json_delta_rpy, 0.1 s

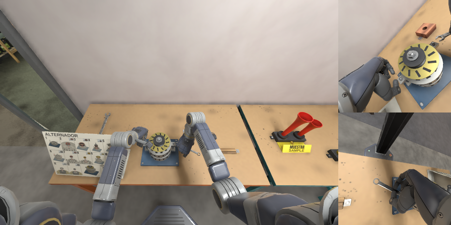R 439 -106 120, 29 -16 -94, -79 51 -33, 1, tips 18 34 107, 19 54 108, 6 45 62, -10 43 56, -22 42 50. L 476 143 149, 0 0 -100, -96 27 0, 8, tips 18 -31 106, 18 -64 108, 6 -44 74, -10 -41 66, -22 -39 60. Base. Head 0 50. Camera 111 0 838, 64 0 -77, 0 -100 0

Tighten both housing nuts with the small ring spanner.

{"right": {"position": {"x": 0.4, "y": 2.6, "z": -1.3}, "rotation": {"roll": -0.2, "pitch": -0.2, "yaw": 0.2}, "grip": 0.00}}
